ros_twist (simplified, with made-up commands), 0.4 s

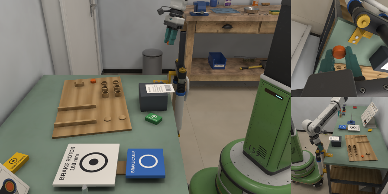R 219 -479 182, 24 4 -97, -16 99 0, 25. Base. Camera 841 590 558, -36 -79 -49, -91 42 0

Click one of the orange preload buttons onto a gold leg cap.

twist: {linear: {x: -0.052, y: 0.131, z: -0.083}, angular: {x: 0.00, y: 0.01, z: 0.09}}
gripper: {position: 0.015}
cmd_vel: {linear: {x: 0.000, y: 0.000}, angular: {z: 0.000}}
